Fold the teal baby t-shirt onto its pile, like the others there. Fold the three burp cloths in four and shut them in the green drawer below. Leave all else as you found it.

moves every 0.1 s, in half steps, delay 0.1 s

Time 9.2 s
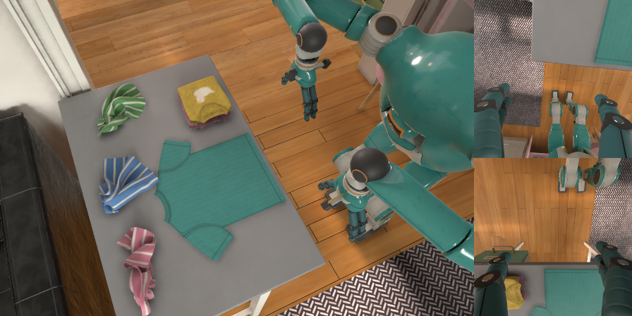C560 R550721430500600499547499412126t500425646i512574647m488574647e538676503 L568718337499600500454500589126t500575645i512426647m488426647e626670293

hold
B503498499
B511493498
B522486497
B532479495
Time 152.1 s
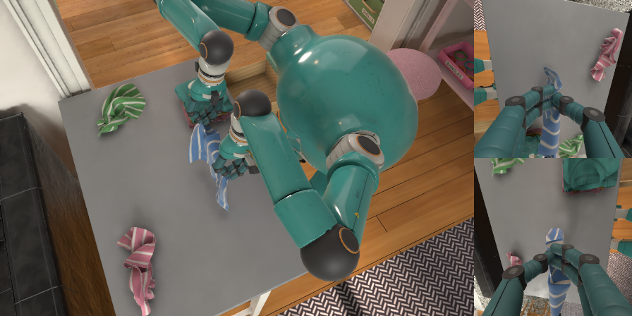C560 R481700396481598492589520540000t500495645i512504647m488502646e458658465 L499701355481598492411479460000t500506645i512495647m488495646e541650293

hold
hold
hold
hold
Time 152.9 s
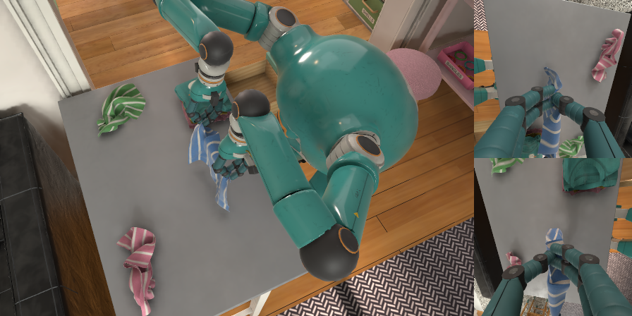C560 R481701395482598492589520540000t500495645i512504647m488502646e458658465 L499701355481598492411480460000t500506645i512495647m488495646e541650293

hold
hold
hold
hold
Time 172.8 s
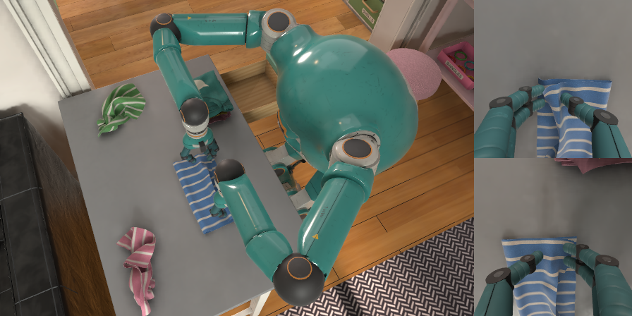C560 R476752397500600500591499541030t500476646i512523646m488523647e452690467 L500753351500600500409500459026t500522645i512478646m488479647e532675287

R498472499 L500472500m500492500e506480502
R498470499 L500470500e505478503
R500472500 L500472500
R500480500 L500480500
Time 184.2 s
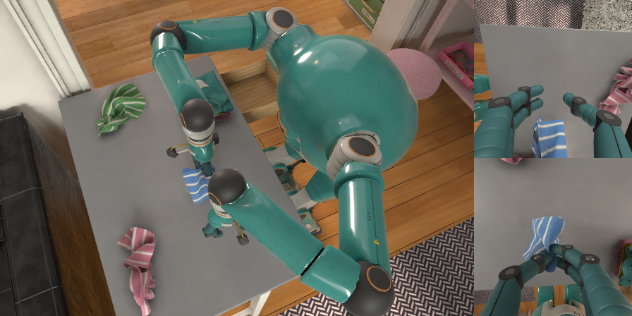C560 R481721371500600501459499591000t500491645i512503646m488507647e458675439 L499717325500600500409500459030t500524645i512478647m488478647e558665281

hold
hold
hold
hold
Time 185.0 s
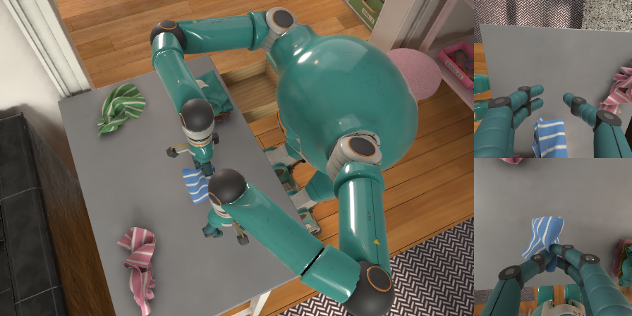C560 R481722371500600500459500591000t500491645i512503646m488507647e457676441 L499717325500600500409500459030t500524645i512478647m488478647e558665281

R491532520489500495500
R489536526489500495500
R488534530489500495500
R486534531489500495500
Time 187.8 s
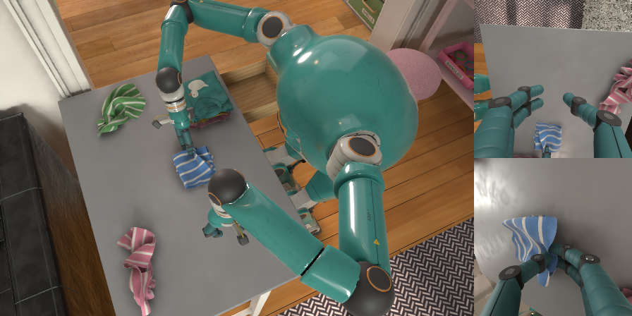C560 R467753404520587455464549580000t500491645i512503646m488507647e462701505 L499717325500600500409500459030t500524645i512478647m488478647e558665281

R486500521
R487500519
R488500513
R494500509
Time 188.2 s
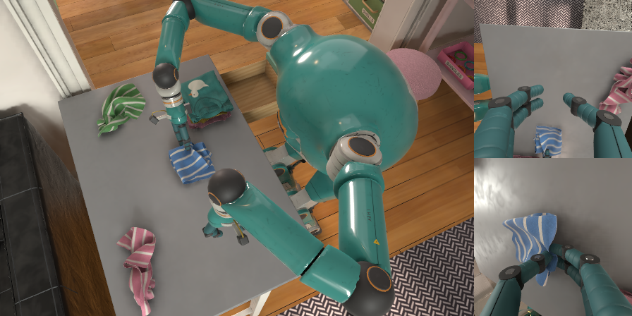C560 R464753408520587455464549580000t500491645i512503646m488507647e463700508 L499717325500600500409500459030t500524645i512478647m488478647e558665281

R497500505
hold
hold
hold
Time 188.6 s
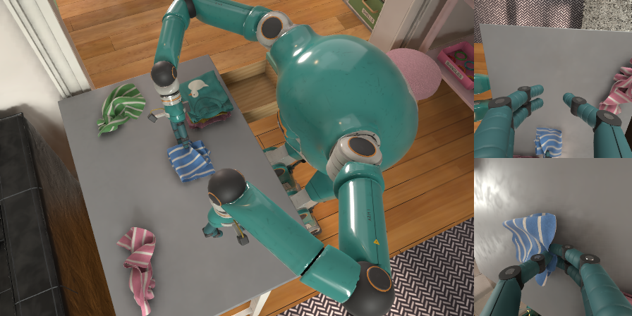C560 R463753409520587455464549580000t500491645i512503646m488507647e464700508 L499717325500600500409500459030t500524645i512478647m488478647e558665281

R501500498t500523487i500484491m500481490
R501498496t500512493i500495495m500492495e497492495
R502498494t500496499i500509500m500506499
R501496496t500488501i500516501m500513500
R503496497t500486502i500516502m500513501
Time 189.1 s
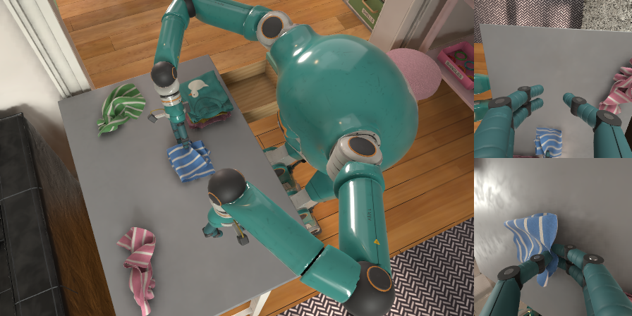C560 R463752408520587455464549580006t500488644i512511646m488512646e463699508 L499717325500600500409500459030t500524645i512478647m488478647e558665281

Ri500510501m500509501
R501496498t500496500m500503500
R499494502
R495494511t500501500i500499500
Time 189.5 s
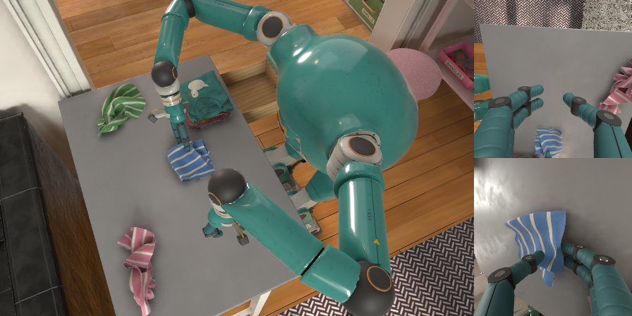C560 R463751408520587455464549580025t500478645i512521647m488520647e463699508 L499717325500600500409500459030t500524645i512478647m488478647e558665281

R491496520i500499500
R487498527
R486496529502500501500
R491490520506500502500
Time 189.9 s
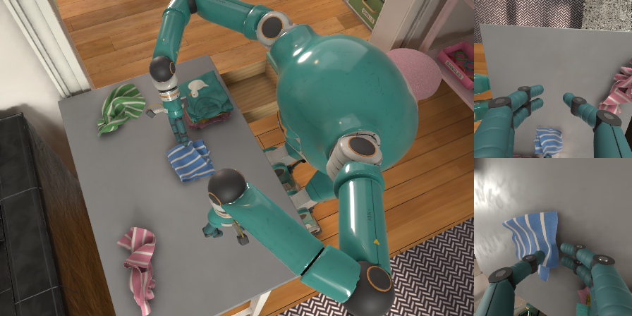C560 R461750413520587456464549580023t500479646i512520647m488520647e465697512 L499717325500600500409500459030t500524645i512478647m488478647e558665281

R496484509512500503500
R501474498519500507500
R504466493522500510500
R504462491524500512500
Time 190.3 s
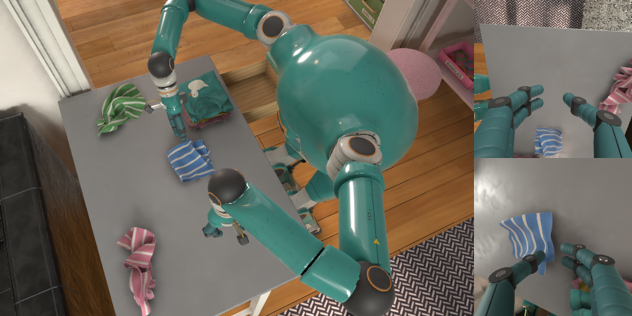C560 R461745414516593466462537585023t500479646i512520647m488520646e462694507 L499717325500600500409500459030t500524645i512478647m488478647e558665281

R505460489524500511500
R508460479524500511500
R512462472524500511500
R514466469522500510500
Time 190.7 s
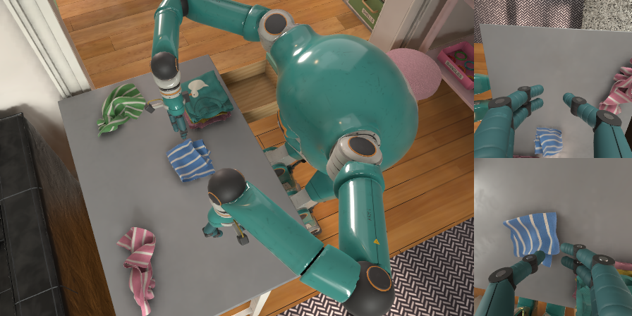C560 R463736410507599485460516590023t500479646i512520647m488520646e456689494 L499717325500600500409500459030t500524645i512478647m488478647e558665281

R514470471520500509500
R511476476515500506500
R507484483509500504500
R504494491
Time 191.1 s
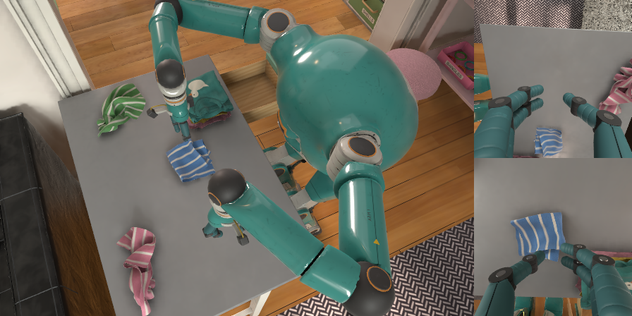C560 R464732406503600495459506591023t500479646i512520647m488520646e453686482 L499717325500600500409500459030t500524645i512478647m488478647e558665281

hold
hold
hold
R494510500502500499500t500498500i500502500m500502500
R484522498505500497500
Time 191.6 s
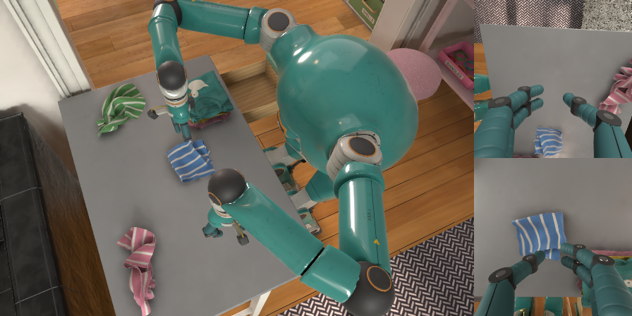C560 R465732405502600495459506591023t500479646i512520647m488520646e453686481 L499717325500600500409500459030t500524645i512478647m488478647e558665281

R474536495508498494500t500498500i500502500
R467544493510498494500
R465548493510500494500e496516474
R467546491510500494500
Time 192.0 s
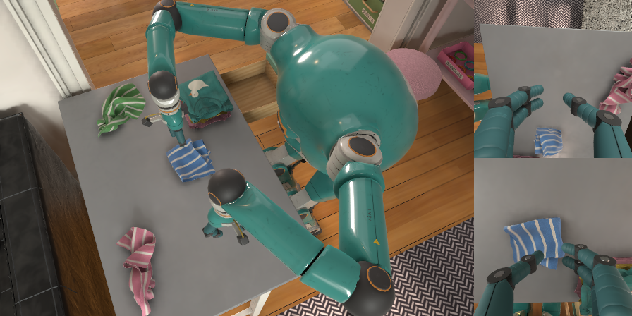C560 R459740404507600501459502591027t500477646i512522647m488522647e452690477 L499717325500600500409500459030t500524645i512478647m488478647e558665281

R475534493507500498500
R484522498504500499500
hold
R498502499
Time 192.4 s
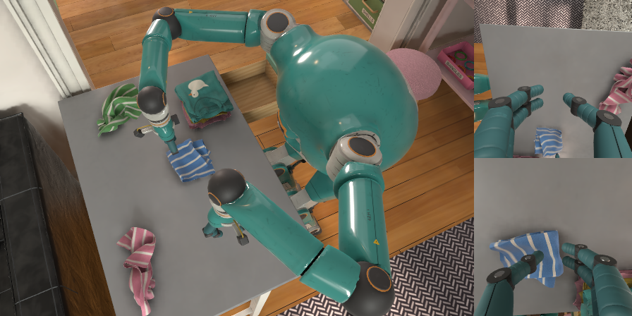C560 R454747403509599506459498591028t500477646i512522647m488522647e452692474 L499717325500600500409500459030t500524645i512478647m488478647e558665281

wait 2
R500500500
L501500502502500501500
L501502511504500499500
L501504521509500498500e499492502
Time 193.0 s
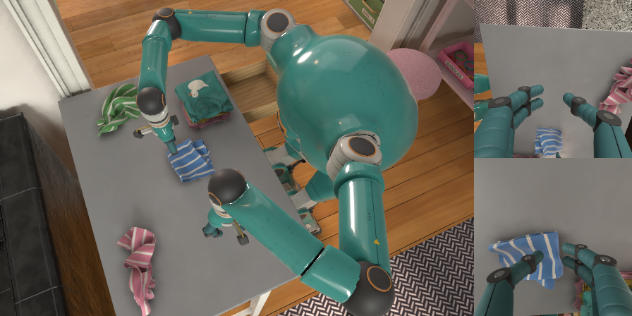C560 R454747403509599506459498591028t500477646i512522647m488522647e452692474 L499717326500600501409501459030t500524645i512478647m488478647e558665281

L502504532515500498500
L504504540519500497500
L505506551526498495500
L506502562531496494500
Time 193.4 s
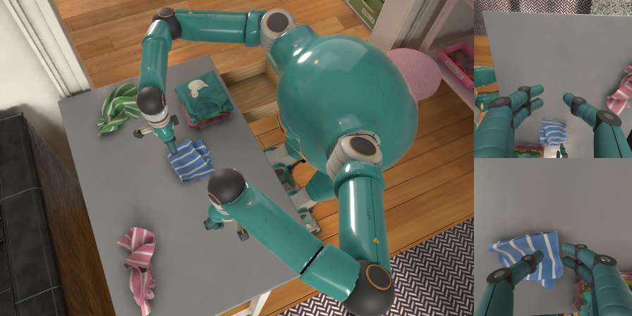C560 R454747403509599506459498591028t500477646i512522647m488522647e452692474 L500718333502599512409507459030t500524645i512478647m488478647e557664281

L508498572535494493500e496498501
L508494579539492492500e495496503
L507486584544488491500e493502502
L504478588547484488500e494502500
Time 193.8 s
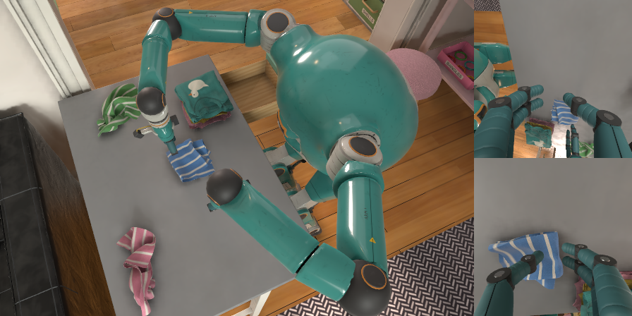C560 R454747403509599506459498591028t500477646i512522647m488522647e452692474 L502717349506592539412523459030t500524645i512477647m488478647e556664281

L501470591550480484500e491500502
L495460590550476482500e489504501
L487452588553470479500e492504500
L478446583554464475500e491500502
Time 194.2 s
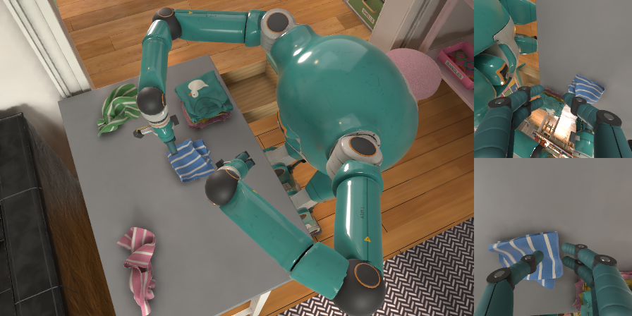C560 R454747403509599506459498591028t500477646i512522647m488522647e452692474 L501710370507572569423548458030t500524645i512477647m488477647e553665282

L467444572555458471500e491502502
L453444560552454468500e489506501
L441448544549450463500e489506501
L428458531546444458500e489504501
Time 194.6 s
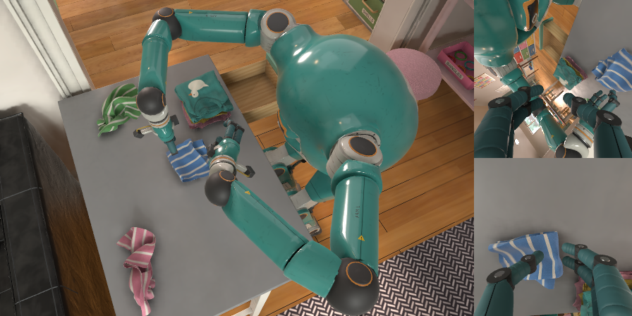C560 R454747403509599506459498591028t500477646i512522647m488522647e452692474 L492697385494540592450578463030t500524645i512477647m488477647e551665283

L420472514541440455500e489504501
L414492496536438450500e489506501
L411512478533436447500e489506501
L410526458527430445500e496504501
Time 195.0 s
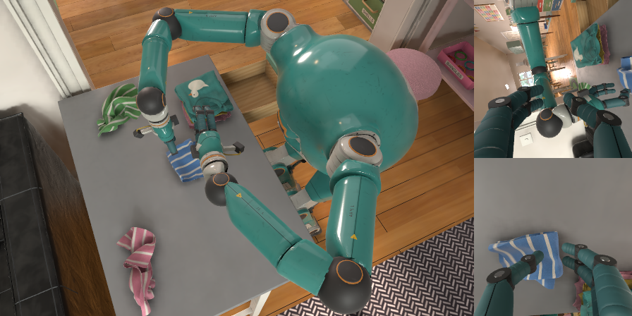C560 R454747403509599506459498591028t500477646i512522647m488522647e452692474 L474692386463520591495597476030t500524645i512477647m488477647e548665283

L414530434521426445500
L425530410515424450500
L441532404505428458500e518494496
L461534419485444469500e507498498
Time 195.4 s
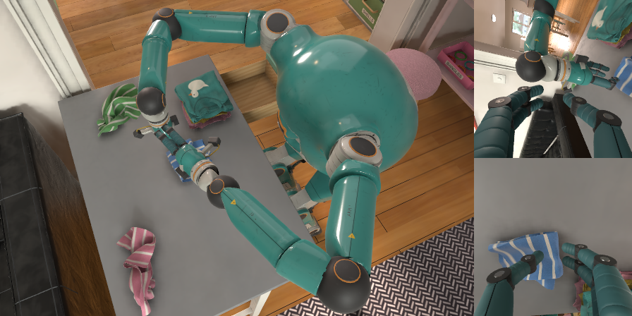C560 R454747403509599506459498591028t500477646i512522647m488522647e452692474 L456698370430529565538592500030t500524645i512477647m488477647e550664283

L481536445464466480500e491496504
L499534467452486485500e481496508
L515532481447500482500e477492510
L528536487446510477500e477492510
